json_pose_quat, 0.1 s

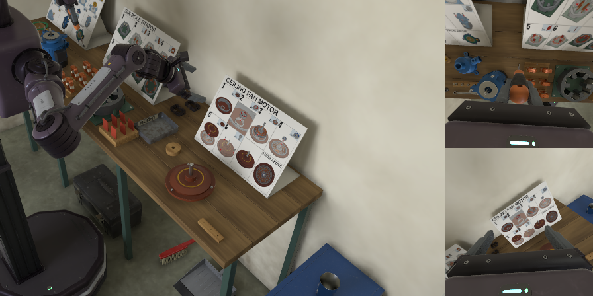R 463 -459 427, 81 -10 -57, -34 -88 -33, 110. L 474 421 276, 16 0 -99, -1 -100 0, 31. Base. Camera -333 -1391 1266, 53 52 -67, 75 -65 9
{"right": {"position": [0.463, -0.459, 0.427], "rotation": [0.069, -0.855, 0.234, -0.457], "gripper": 0.110}, "left": {"position": [0.474, 0.421, 0.276], "rotation": [0.001, 0.997, -0.005, 0.080], "gripper": 0.031}, "base": [0.000, 0.000, 0.000]}

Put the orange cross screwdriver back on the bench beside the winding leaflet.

{"right": {"position": [0.464, -0.460, 0.426], "rotation": [0.070, -0.856, 0.234, -0.456]}, "left": {"position": [0.483, 0.434, 0.248], "rotation": [0.003, 1.000, -0.004, 0.016], "gripper": 0.022}}
